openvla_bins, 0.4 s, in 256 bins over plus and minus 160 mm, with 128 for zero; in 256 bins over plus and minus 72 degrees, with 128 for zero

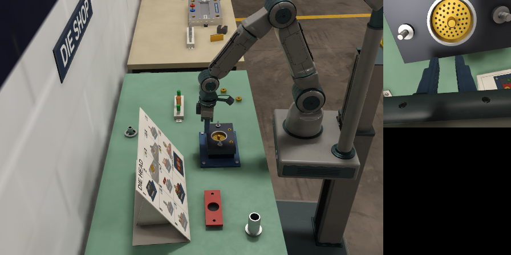R 63 2 1698, 0 79 62, -7 62 -78, 22. Base. Camera 1155, -3 -79 -62

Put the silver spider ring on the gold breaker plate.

56 113 144 128 124 133 120 128 128 128
